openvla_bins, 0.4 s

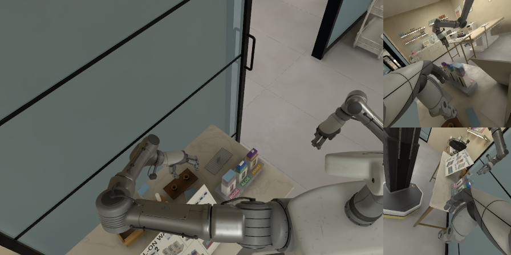R 591 64 1397, 11 55 83, -89 43 -17, 57, tips 13 14 134, 26 87 136, 7 87 135, -11 43 71. L -22 191 1349, 35 61 71, -88 48 2, 74, tips 11 -6 134, 26 -96 135, 7 -96 135, -11 -43 71. Base. Camera 1438, -8 -57 -82

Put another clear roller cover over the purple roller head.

128 128 128 128 128 128 139 128 128 128 128 128 128 128 128 128 128 128 128 133 168 184 123 138 139 183 128 128 128 128 128 128 128 128 128 128 128 128 128 128 128
